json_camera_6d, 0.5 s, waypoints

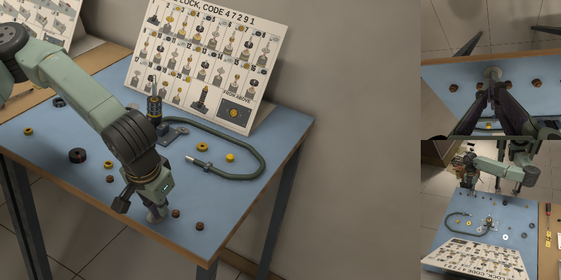R -102 141 880, 11 60 79, -80 -42 43, 0. Base. Camera 679, 8 -79 -61
{"arm": {"position": [-0.102, 0.141, 0.880], "rotation": [-0.587, 0.686, -0.431, -0.802, -0.418, 0.427], "gripper": 0.000}, "base": [0.000, 0.000, 0.000]}

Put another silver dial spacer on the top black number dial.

{"arm": {"position": [-0.115, 0.150, 0.866], "rotation": [-0.592, 0.662, -0.459, -0.800, -0.417, 0.431], "gripper": 0.000}, "base": [0.000, 0.000, 0.000]}
